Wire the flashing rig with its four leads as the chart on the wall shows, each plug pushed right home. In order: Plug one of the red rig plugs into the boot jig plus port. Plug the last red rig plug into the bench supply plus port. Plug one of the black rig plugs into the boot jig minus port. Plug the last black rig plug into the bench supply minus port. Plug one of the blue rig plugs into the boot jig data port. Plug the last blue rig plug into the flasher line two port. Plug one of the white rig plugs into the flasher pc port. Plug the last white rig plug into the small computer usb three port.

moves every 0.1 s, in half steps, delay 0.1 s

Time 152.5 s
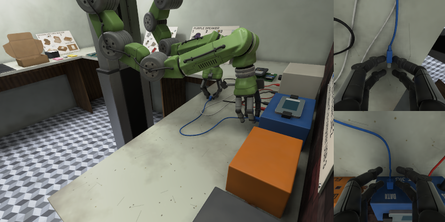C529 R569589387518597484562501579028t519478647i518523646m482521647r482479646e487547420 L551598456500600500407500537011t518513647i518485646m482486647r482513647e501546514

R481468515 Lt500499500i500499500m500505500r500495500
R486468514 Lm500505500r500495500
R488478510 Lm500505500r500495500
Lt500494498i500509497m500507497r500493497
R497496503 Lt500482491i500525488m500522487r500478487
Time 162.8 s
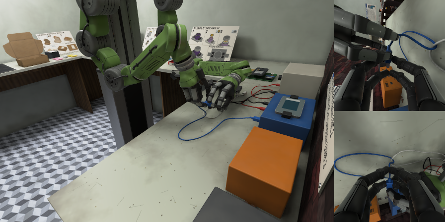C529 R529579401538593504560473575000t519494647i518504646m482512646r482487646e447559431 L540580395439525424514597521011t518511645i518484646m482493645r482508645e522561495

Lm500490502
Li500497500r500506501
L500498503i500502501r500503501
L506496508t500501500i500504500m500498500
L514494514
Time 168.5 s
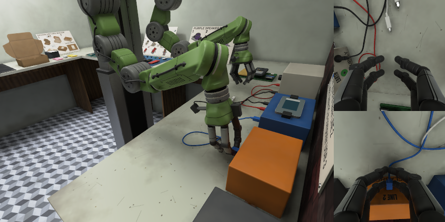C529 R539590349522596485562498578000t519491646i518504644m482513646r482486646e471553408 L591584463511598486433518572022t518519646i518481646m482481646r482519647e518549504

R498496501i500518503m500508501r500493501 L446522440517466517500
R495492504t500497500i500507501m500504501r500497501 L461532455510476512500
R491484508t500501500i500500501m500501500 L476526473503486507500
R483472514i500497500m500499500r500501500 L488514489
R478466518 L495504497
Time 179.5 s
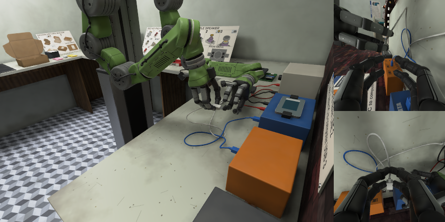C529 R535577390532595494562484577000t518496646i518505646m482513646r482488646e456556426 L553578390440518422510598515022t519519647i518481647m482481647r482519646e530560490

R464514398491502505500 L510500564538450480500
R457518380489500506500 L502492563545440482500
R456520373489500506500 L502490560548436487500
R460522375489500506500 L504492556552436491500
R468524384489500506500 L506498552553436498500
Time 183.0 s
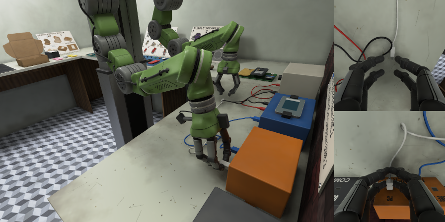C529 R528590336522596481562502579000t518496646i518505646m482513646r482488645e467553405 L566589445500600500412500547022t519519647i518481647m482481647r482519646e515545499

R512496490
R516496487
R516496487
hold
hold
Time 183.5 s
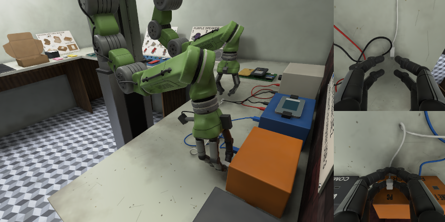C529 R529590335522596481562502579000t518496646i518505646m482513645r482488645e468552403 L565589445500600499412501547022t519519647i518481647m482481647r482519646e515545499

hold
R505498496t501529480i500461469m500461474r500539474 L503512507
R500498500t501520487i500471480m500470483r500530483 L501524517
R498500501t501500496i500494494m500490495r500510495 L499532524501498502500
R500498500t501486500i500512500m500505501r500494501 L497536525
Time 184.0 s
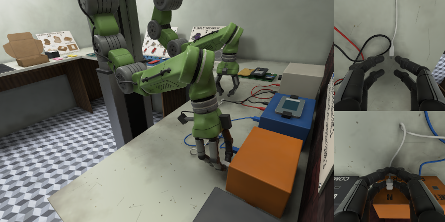C529 R529590336522596481562502579000t518496646i518505646m482513646r482488645e468552404 L566591446500600500412500547022t519519647i518481647m482481647r482519646e514547501

Rt500484501i500516501m500507501r500492501 L497530515500498500500
R500496500t500485502i500518502m500508501r500492501 L495522504
R495492504t500494501i500511501r500495501 L492512491
R489484509t500499500i500503500m500502500r500499500 L489504483
R483472514t500501500i500499500 L487502484
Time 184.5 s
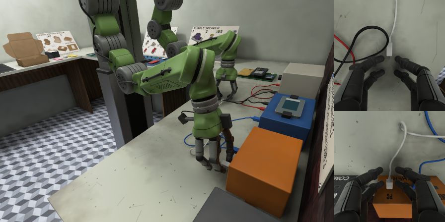C529 R529590336522596480562502579027t518479646i518522646m482521646r482479646e467552404 L565598449500600500411500546022t519519647i518481646m482482646r482519646e512550503

R478468518t500501500m500499500r500501500 L491502489t500498500i500502500m500502500r500498500
R484470515i500498500 L498502494t500495500i500504500m500504500r500496500
R489480512 L502502496m500504500
R495488507 Lt500495500i500504500m500504500r500496500
R497496503 Lt500495500i500504500m500504500r500496500
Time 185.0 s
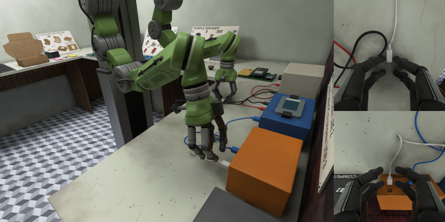C529 R525583339522595480562502579024t518480646i518520646m482520646r482480646e465552406 L564598446500600500411500546015t519515646i518484646m482485646r482516646e513549501

Li500504500m500504500r500496500
Lt500501500i500501500m500504500r500496500
Lt500501500i500499500m500504500r500496500
Lm500504500r500496500
Lm500504500r500496500
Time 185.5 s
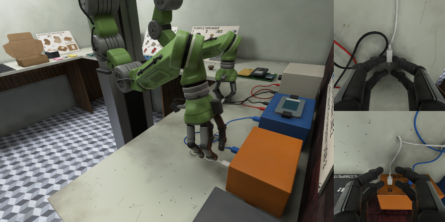C529 R525583339522596480562502579024t518480646i518520646m482520646r482480647e465551406 L564598445500600500411500546010t519513646i518486646m482491646r482510646e513549501

Lm500504500r500496500
Lm500504500r500496500
Lm500505500r500495500
Lm500505500r500495500
Lm500506500r500494500
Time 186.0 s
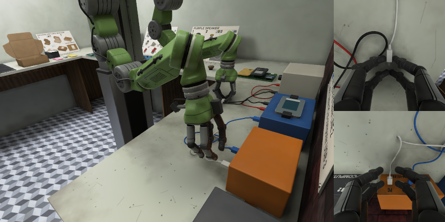C529 R524583339522596480562502579024t518480646i518520646m482520646r482480647e465551406 L564597445500600500411500546012t519513647i518485646m482494647r482507647e513549501

Lt500499500m500504499r500495499
R501500502 Lt500488495i500517493m500519490r500481490
Lt500477488i500532483m500534477r500466477
Lt500497499i500504499m500509496r500491496
Lt500486493i500519491m500524486r500476486
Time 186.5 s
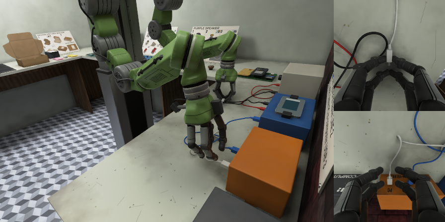C529 R525583339522596480562502579024t518480646i518520646m482520646r482480647e465551406 L564597445500600500411500546006t519510646i518488646m482496647r482506647e513549501

Lt500476486i500533480m500537473r500462474
L495502504t500471482i500539473m500543466r500457466
L492500506
L488492510
L481480515
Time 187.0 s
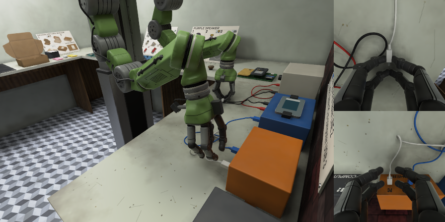C529 R525583339522596480562502579024t518480646i518520646m482520646r482480647e465551406 L563597446500600500411500546005t519509645i518488645m482496647r482505647e512549502

L478470518
L480462516
R498498501 L486458511
L492456509500500500500
L495462507
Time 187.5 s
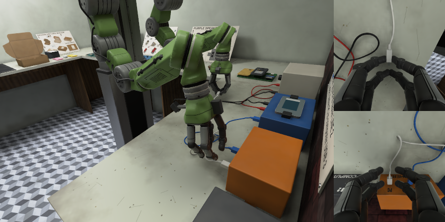C529 R525583339522596480562502579024t518480646i518520646m482520646r482480647e465551406 L559588449500600500411500546005t519509645i518488645m482496647r482505647e509545505

L497474505
L495486504
L497494503
hold
hold
L497496490496508495500
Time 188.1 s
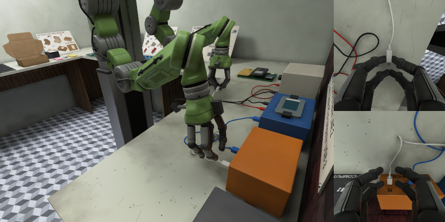C529 R525583339522596480562502579024t518480646i518520646m482520646r482480647e465551406 L558584450500600500411500546005t519509645i518488645m482496647r482505647e508542506

L494494477491520486500
L489492458483536475500
L483490441475550469500
L481488433468558467500
R498498504502500499500t500501500i500499500m500499500r500501500 L483488429461560467500
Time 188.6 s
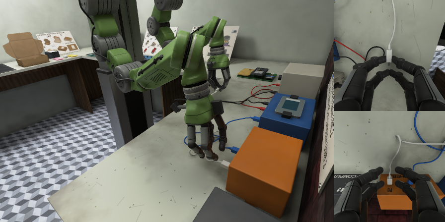C529 R525583339522596480562502579024t518480646i518520646m482520646r482480647e465551406 L557582441514598487427519565005t519509645i518488645m482496647r482505647e506549508

R501492517t500504499i500495499m500495499r500505499 L485486427456562471500
R502482534503498497500t500501500i500499500m500499500r500501500 L486486426453564477500
R505470560505496496500t500503499i500495499m500495499r500505499 L488488428451564484500
R507460585509494495500t500499501i500502501m500501501r500498501 L486490426449562488500
R508454599511494494500 L488490425447562494500
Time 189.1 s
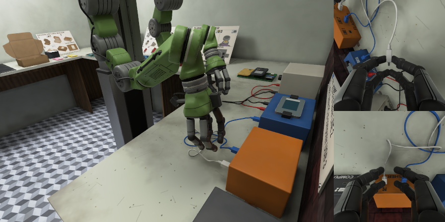C529 R525579346524596483561499580019t518482646i518517646m482518646r482483646e464552409 L553579420515580442478560577005t519509645i518488645m482496647r482505647e502559514

R509452603511494494500 L491490425446562500500
R510450605511494494500i500501500r500499500 L492488424447562507500e552522447
R510450605512492493500e484478534 L494490423448562512500e574516432
R511454602513492494500e479468535 L495490424451562516500e588502421
R510460598512494496500e478468533 L494488430457556520500
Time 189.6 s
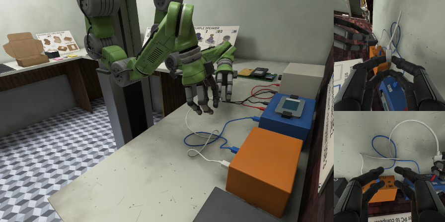C529 R528567373531595492556489582022t518481647i518519647m482518647r482481647e459549419 L549576398472544415513590543005t519509645i518488645m482496647r482505647e512564504

R513482580509496495500e483482527 L497490448468542518500
R514502558507496497500e491502515 L498492466480528514500e538486464
R512516531 L497494484489514506500e529488472
R507520512
R503512503
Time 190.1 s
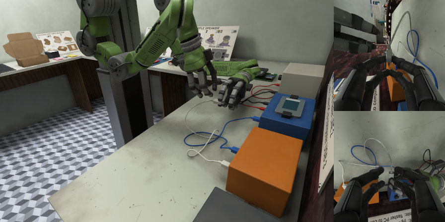C529 R532564391534594500552482583022t518481647i518519647m482518647r482481647e456547425 L547573386440518422511598514005t519509645i518488645m482496647r482505647e528561488

hold
hold
R504508505498502501500
R511516507495504504500
R513522507495506504500
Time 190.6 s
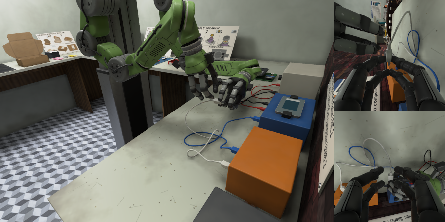C529 R533566391533594500553482583022t518481647i518519647m482518647r482481647e456548425 L547573386440518422511598514005t519509645i518488645m482496647r482505647e528560488

R512526506495506504500
R508524504497504503500
R504516502t500504500i500497500m500497500r500503500
R501508502t500506500i500495500m500494500r500505500
R498502501t500506500r500505500
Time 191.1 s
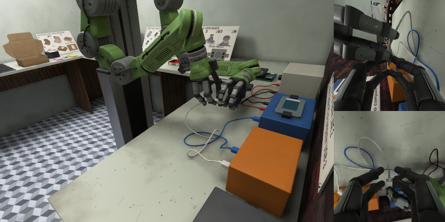C529 R536572392530595496556486582020t518482647i518519647m482518647r482482647e457551426 L547573386440518422511598514005t519509645i518488645m482496647r482505647e528560488

Rt500506500i500495500m500494500r500505500
Rt500506500i500495500m500499500r500501500
Rt500506499i500495500m500499499
Rt500506499i500495500r500500499
Rt500506500i500495500
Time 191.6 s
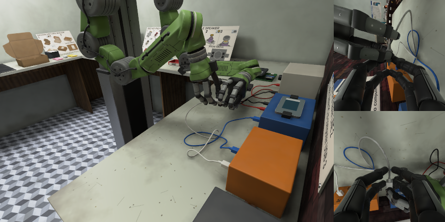C529 R536573392530595496556486582003t518492647i518511647m482515647r482485647e457551426 L547573386440518422511598514005t519509645i518488645m482496647r482505647e528560488

Ri500495500
Rt500507500i500493500
Rt500504498i500495498m500497499r500502499
Rt500516491i500478489m500480492r500519492
Rt500528482i500463476m500465480r500534481
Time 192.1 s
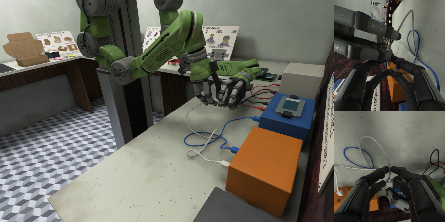C529 R536573392530595496556486582001t518493649i518511649m482515647r482484647e457551426 L547573386440518422511598514005t519509645i518488645m482496647r482505647e528560488

Rt500535476i500455466m500457470r500542472
Rt500534477m500458471 Lt500479488i500531482m500534477r500466477
Rr500541473 Lt500493497i500512496m500513494r500487494
Ri500456468 Lt500501500i500500501m500499500r500501500
Lt500501500i500499500
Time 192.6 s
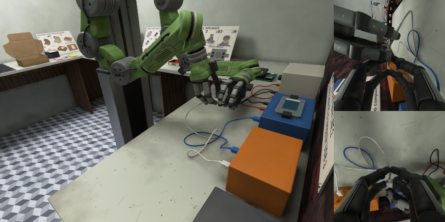C529 R536573392530595496556486582000t519495647i518509647m482512646r482487646e457551426 L547573386440517422511598514006t519510645i518488646m482496647r482505647e528560488

Lt500501499i500498499m500499499r500501499
Lt500502499i500498499m500499499r500501499
Lt500506500i500495500m500494500r500506500
Lt500508501i500491501m500487500r500511500
Li500493501
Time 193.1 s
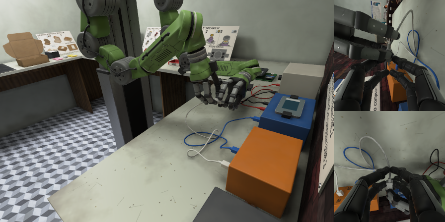C529 R536573392530595496556486582000t519495647i518509647m482512646r482487646e457551426 L547573386440518422511598514014t519514645i518484646m482492647r482509647e528560488

Lt500502501i500497501
R498498501 L500498503i500501500m500497500
L506496508i500503500
L514496514i500503500
L527500527
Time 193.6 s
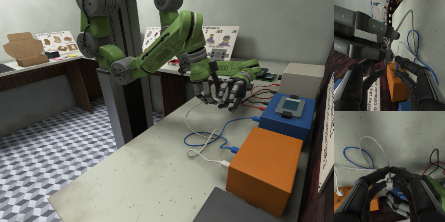C529 R536573392530595496556486582000t519496647i518509647m482513646r482487646e457551426 L548573386440518422511598514024t519519646i518479647m482481647r482519647e528560488

R496498498 L537506539502500499500
R490500485 L540514550509500492500
R479504465498502501500 L535516556521502485500
R463508432497502503500 L523508564539502471500
R450512404497502503500 L514496568553502457500
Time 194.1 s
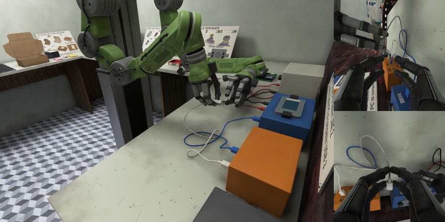C529 R534573389530595495556486581000t519496647i518509647m482513646r482487646e457551425 L557576397441526423516597521022t519519646i518481647m482481647r482519647e531560491

R441514386495502504500 L510488569563502451500
R438514380494504502500 L510486569566504449500
R434514384494504502500 L510486569568504447500
R429514387493504503500 L510488569568502447500
R428514389 L510488566564502448500
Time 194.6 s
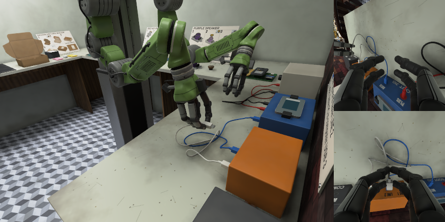C529 R519577359528596492559490580000t519496647i518509647m482512646r482487646e456550417 L561575416464582455550558564022t519519646i518481647m482481647r482519647e528553491

R428514389494502505500 L506488562559502452500
R429512387494504505500 L503490549548502464500
R432514385493504503500 L501492533534502475500
R435514385493504503500 L501496517517502486500
R438512386
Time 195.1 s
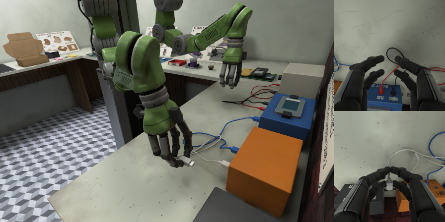C529 R502581332525596488561494579000t519496647i518509647m482513646r482487645e456548403 L564574431496600495562506578022t519519646i518481647m482481647r482519647e521540489

R442512390493502503500e493470428
R452516400493502503500t499529480i500459469
R475520422
R496522444496502501500
R510518468496502501500
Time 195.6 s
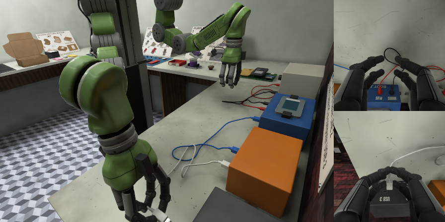C529 R488587301523596485562498579000t519498646i518507646m482512646r482487646e455541384 L564574432500600500563500578022t519519646i518481647m482481647r482519647e520539489

R514512486
R510506497
hold
hold
hold
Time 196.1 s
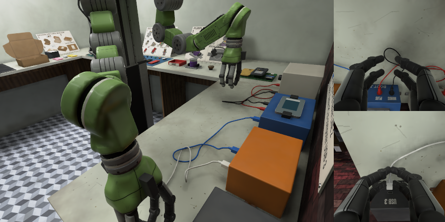C529 R489590296522596483563500578000t519498646i518507647m482512646r482487646e456540381 L564574432500600500563500578022t519519646i518481647m482481647r482519647e520539489

hold
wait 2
R506498501497500500500
R509498498494500499500
R509498498494500499500i500458468
R506498498494498499500
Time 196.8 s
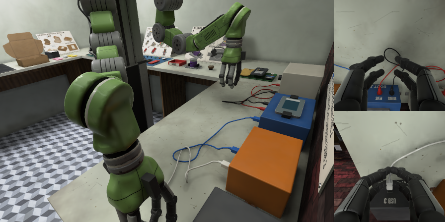C529 R491590296522596481562501578000t518498646i518507647m482512646r482487646e456541381 L564574432500600500563500578022t519519646i518481647m482481647r482519647e520539489

R506498498
R506498498
R507496497
R507496497
R509496495
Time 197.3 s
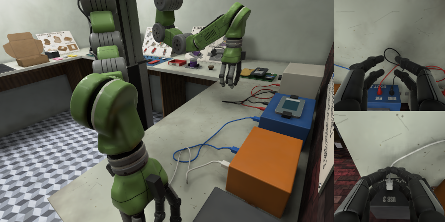C529 R492590294523595479562503579000t518498646i518507647m482512646r482487645e457541381 L564574432500600500563500578022t519519646i518481647m482481647r482519647e520539489

R509496495
hold
hold
hold
R509498495
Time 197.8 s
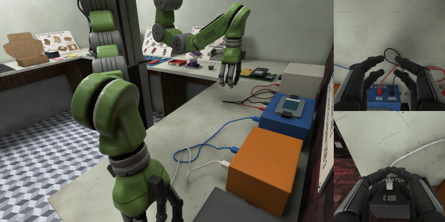C529 R493590293523595479562503579000t518498646i518507647m482512646r482487645e458540380 L564573432500600500563500578022t519519646i518481647m482481647r482519647e520539489

R514496491
R517494489
R515496490
R512496493
hold
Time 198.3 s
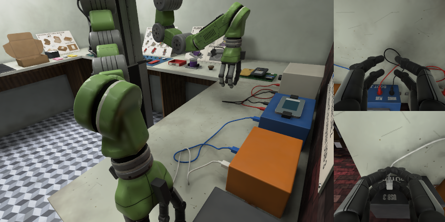C529 R494590292523595479562502578000t518498646i518507647m482512646r482487645e458539379 L564573432500600500563500578022t519519646i518481647m482481647r482519647e520539489

hold
R506498498t500529480m500459473r500540474
R500498500t500519487i500469479m500468482r500531483
R500500500500500500500t500499497i500492494m500489495r500511496
Rt500484500i500510499m500505500r500495501
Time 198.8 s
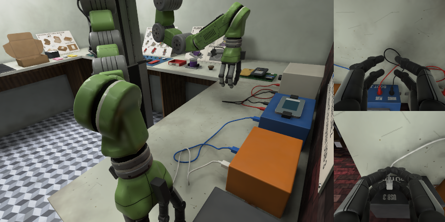C529 R494590293523595479562502578000t518498646i518508647m482512646r482487645e458540379 L564573432500600500563500578022t519519646i518481647m482481647r482519647e520539489

Rt500482501i500514500m500508500r500492501
R503496500t500482501i500515501m500508500r500492501
R493486508t500493501i500510501m500506501
R481472518t500499500i500502500m500502500r500499500
R464448532t500502500m500499500
